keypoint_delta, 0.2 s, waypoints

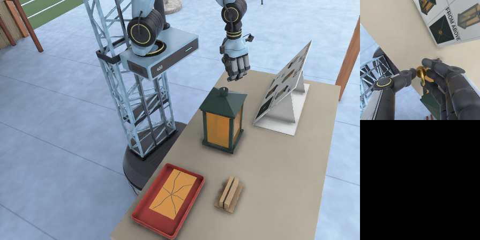R 168 679 1003, 2 100 -3, 46 -3 -88, 20, tips 0 -19 175, 30 12 176, 0 24 179, -30 13 176. Camera 927, -7 68 73, 99 10 0

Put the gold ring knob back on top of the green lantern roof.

R489454470508500485486501508t500508497i500500500m500486495r500501500
